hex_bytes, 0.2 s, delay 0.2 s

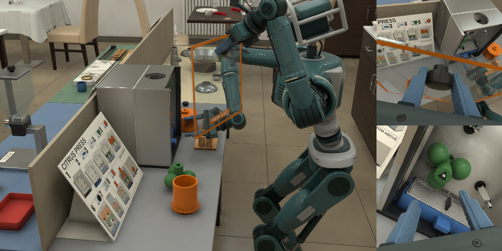R -9 776 1688, -98 17 11, -4 -70 71, 58. L 103 361 1344, -60 67 44, 60 1 80, 35. Base. Camera 1685, 0 41 91, 100 1 0

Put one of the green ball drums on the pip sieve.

8017FC7ED80F7F47FC788800800800800800800FFF800800800
